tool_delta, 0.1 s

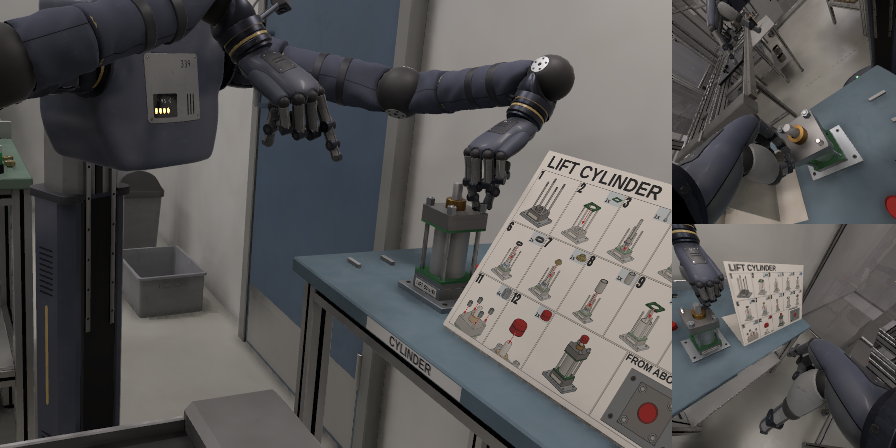R -32 173 1030, 15 97 21, 81 0 -59, 72, tips 15 -12 123, 15 106 124, 6 44 74, -10 40 66, -21 39 60. L 254 259 1169, 3 100 -4, 84 0 54, 0, tips 16 -35 124, 16 -58 125, 6 -44 69, -10 -40 61, -21 -40 55. Base. Camera 427, 2 26 97, 100 -9 0

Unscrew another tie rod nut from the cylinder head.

R501500500500500500499t500500500i500500500m500500501r500500500l500500501 L500500500497499449499t502483494i503515494m500500497r500500497l500500498 B500500500
